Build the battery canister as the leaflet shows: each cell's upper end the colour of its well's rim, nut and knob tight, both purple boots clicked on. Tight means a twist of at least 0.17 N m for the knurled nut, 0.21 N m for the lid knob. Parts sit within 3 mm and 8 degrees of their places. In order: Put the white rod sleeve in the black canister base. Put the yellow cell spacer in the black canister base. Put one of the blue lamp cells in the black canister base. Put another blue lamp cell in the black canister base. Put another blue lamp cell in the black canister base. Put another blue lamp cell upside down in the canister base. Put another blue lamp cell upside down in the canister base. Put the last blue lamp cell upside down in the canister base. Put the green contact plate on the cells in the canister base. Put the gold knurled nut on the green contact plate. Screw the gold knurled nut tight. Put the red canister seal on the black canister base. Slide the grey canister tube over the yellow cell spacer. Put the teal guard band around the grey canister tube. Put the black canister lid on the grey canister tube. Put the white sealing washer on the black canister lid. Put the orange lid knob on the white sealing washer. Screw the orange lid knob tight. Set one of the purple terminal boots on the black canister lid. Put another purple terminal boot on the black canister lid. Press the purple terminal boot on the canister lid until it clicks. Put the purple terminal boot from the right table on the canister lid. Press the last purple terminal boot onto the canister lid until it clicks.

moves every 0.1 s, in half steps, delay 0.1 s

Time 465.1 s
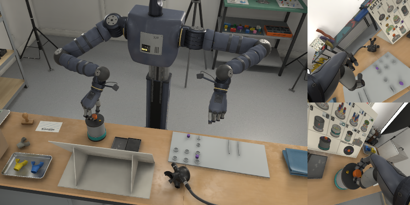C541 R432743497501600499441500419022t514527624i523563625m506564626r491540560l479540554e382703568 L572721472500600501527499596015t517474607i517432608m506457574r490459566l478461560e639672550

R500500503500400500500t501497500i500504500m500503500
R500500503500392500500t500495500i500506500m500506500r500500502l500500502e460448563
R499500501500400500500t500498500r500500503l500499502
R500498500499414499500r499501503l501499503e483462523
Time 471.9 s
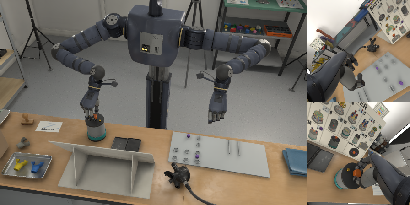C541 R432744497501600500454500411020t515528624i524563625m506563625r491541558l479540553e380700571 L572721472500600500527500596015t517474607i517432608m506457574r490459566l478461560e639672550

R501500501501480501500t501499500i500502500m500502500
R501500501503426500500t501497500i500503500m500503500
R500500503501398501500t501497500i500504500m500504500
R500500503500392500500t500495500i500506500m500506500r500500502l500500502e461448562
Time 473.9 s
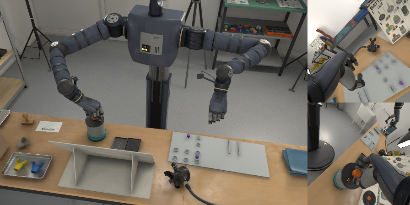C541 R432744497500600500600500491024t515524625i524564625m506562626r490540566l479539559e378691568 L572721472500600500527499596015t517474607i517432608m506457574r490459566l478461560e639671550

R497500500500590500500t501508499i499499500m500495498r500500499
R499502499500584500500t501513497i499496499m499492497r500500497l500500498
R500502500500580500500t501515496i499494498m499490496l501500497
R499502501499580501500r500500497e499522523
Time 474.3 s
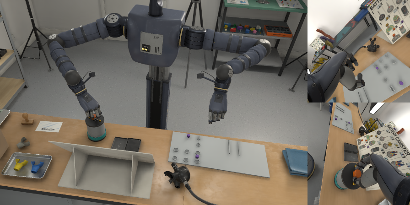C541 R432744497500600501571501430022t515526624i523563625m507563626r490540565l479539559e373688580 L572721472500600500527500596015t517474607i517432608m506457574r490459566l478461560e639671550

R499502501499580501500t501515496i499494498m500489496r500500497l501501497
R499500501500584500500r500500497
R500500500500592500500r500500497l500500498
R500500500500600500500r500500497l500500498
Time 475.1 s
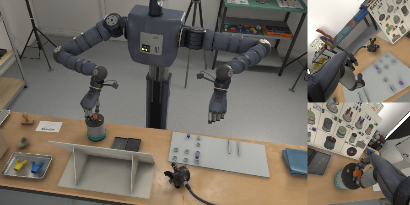C541 R432744497501600499447500415021t515527624i523563625m507564626r490540559l479540553e381703570 L572721472500600500527499596015t517474607i517432608m506457574r490459566l478461560e639671550

Rt500498500i500503500m500502500
Rt500496500i500504500m500503500
Rt500494500i500506500m500507499r500500501l501500501
Rt501497500i500505500m500507498r500500503l500500502
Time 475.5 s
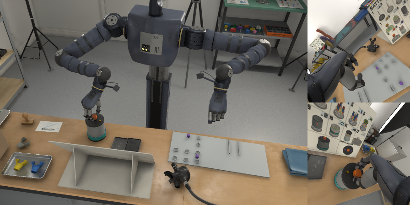C541 R432744497500600500440500420026t514525624i524566625m507567627r490540560l478540554e383704567 L572721472500600500527500596015t517474607i517432608m506457574r490459566l478461560e639671550

Rm499504499r500501503l500500503
Rm499500500r500501503l500500503
Ri500501500r500500502 Li500498501
Rm500499500r500500502l500500502 Lt501508508i499488505m499497509r500500503
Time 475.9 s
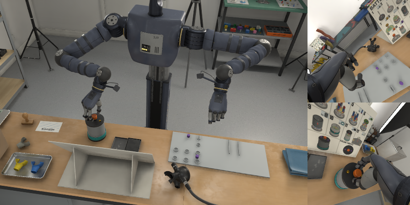C541 R432744497500600500440500420035t515522624i524571625m506573626r490541563l478540557e384704567 L572721472500600500527500596015t517474607i517432608m506457574r490459566l478461560e639671550

Lt501527515i499465508m498480531r499495523l501502509
Rr500500501 Lt499547509i502454503m497442540r495465546l498486536
Lt497549495i505456495m499420523r494423539l493446543
Rl501499501 Lt497537486i505473492m500437505r495421517l488419517
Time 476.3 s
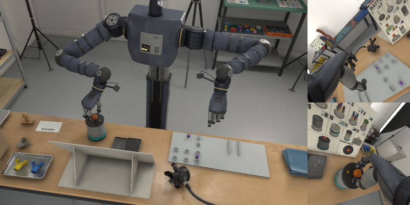C541 R432744497500600500440500420034t515522624i524571625m506572626r490541565l478540559e383704567 L572721472500600500527500596066t518499621i516400616m504437606r489454591l479463573e639671550

Lt497518488i503485493r501450496l492432492
Lt500506494m500488495r504478490l497463479
Lt501502497r503489494l501487488
R499500499500484500500 L491502502501500501500t501494505i500506506m500505506r501503505l503508507
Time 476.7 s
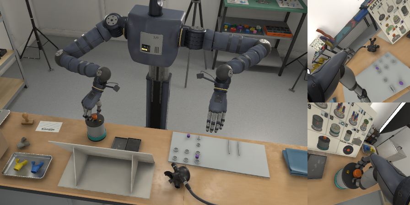C541 R432744497500600500440500420034t515522624i524571625m506572626r490540566l479539560e383704567 L572721472500600500527500596096t514536607i521371607m504374611r486377609l468381590e639671550

R497500500500442500500 L467508505501500507500t500488509i500512510m500512510r500510509l503509509
R499500501501406499500e449450569 L440516511504498513500i500512510m500513510r500512509l502510509
R497500503500392497500 L417524518505498517500t500490506i500513509m500512507r500509506
R499498501499396499500e466446552 L410528519503496519500i500506504m500506504l500504504
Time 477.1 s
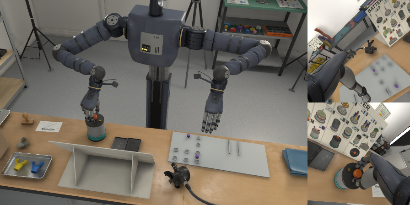C541 R432744497499600501476501403034t515522624i524571625m506572626r490540566l479539560e378698576 L565723474495600502526499596096t515527614i521380616m504381618r487381614l471386595e638671546

R500498500499410499500 L420528515503496519500t500496502i500506503m500504502r500505503l500503503
R500498497499420499500 L431526513503498519500t500497502
R501498499499422499500 L434524513503498519500t500498502i500501500
R500498500500422497500 L433522515502496517500t500502499i500503502m500502501
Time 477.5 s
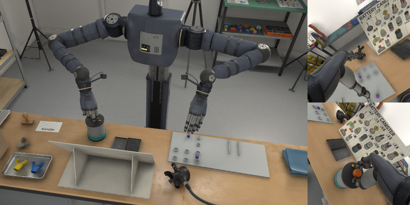C541 R432744497499600501545501411034t515522624i524571625m506572626r490540566l479539560e373690582 L546729478481598505524500597096t515520618i521388621m504388622r487388618l471390599e634671536

R499498499500422497500 L431522516502496517500t500506497i500500501m500500501
R499500499499416499500 L424526514503498519500t500499501i500499500m500499500
R501500499499408499500 L418528514503498519500t500492503i500500499m500501499e462514443
R501500499500402500500t500505500i500495500m500494500 L413530516503496521500t500495502m500500499e451524439
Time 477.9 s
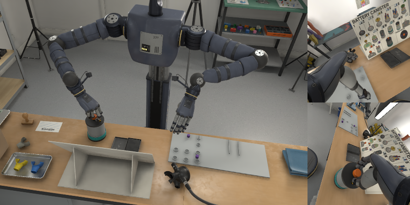C541 R432744497500600500588500453034t515522624i524571625m506572626r490540566l479539560e375690577 L530734481468595506522501598096t515523618i521389622m504388623r487388619l472391599e627674525

R501500499500396500500 L408530518504496523500t500497501i500501500m500501500e445538442
R500500500500420500500t500505500i500495500m500494500 L405532520504496523500t500501500m500499501e438544443
R500498500t500504500i500495500m500494500 L404530519503496524500t500501500i500500501
R500498503501520501500t500499500i500495500m500494500 L404528522503494524500
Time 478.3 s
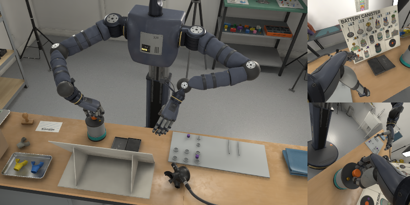C541 R432744497501600499598499521025t515526624i524567625m506566626r490540566l479539560e382692562 L509740485453588508519501598096t515517620i521390621m504389622r487388619l472391599e615681512

R500500503501568501500i500499500m500494500 L402528523504494523500
R500500503500594500500t500503499i500498499m500498499e462488572 L404528522504496526500e429568475
R497500503500602500500t501511498i499497499m500496498r500500499l500501499 L404526519504496526500e429568483
R497500500500598500500t502516496i499494498m499494496r500500497l501500497 L410524516504496523500e431568492
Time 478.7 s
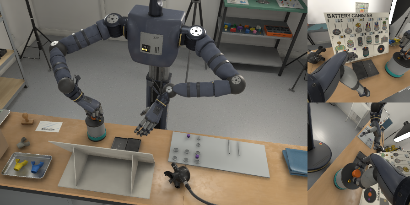C541 R432743497500600500598500481024t515525624i524564625m507563627r490540566l479539560e377691571 L487747490437577509515501599096t515517620i521390622m504388623r487388619l472391599e600695504

R500502500499588499500t502516496i499493498m499491496 L420522515502496520500e438562499
R501500501499580499500m499490496r500500497l501500497 L427520514502496520500e442558507
R501500501500578500500i499493498m500491497r500500497l500500497e496508522 L428520513503496519500e443556511
R501500501500578500500 L428522513503496519500e443554514
